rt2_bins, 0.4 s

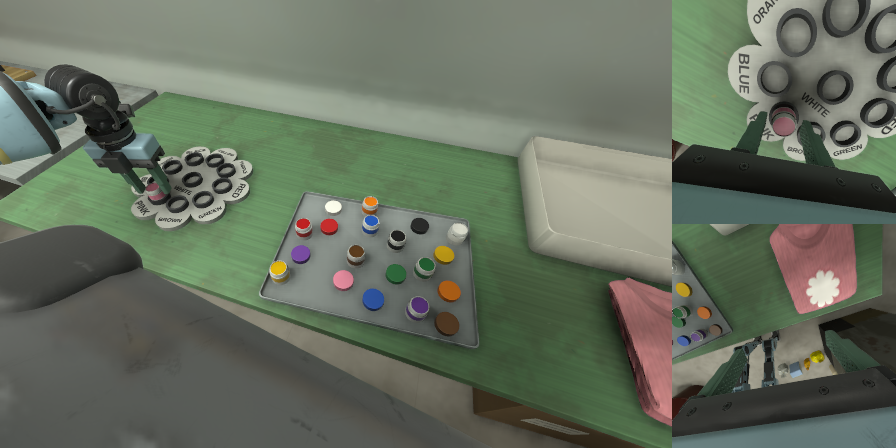R 394 -303 1083, 0 0 -100, 0 -100 0, 110. L 401 581 897, 0 0 -100, 41 -91 0, 47. Base. Head 25 52. Camera 178 32 1314, 56 26 -78, 42 -91 0

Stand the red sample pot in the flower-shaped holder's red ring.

0 128 128 128 128 128 128 0 133 97 152 128 128 128 147 128 128 128 128 128
